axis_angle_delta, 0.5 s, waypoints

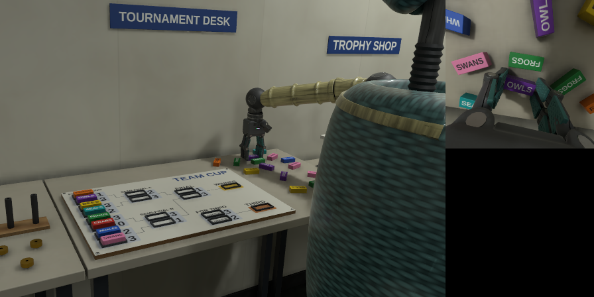R 897 -490 12, 1 0 -100, 27 96 0, 55. Base. Camera -266 729 545, 71 -64 -29, -66 -75 5

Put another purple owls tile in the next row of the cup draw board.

position: 0.0 0.9 3.6; rotation: -0.14 0.07 0.99 2.5; gripper: 4.4
base: 0.0 0.0 0.0
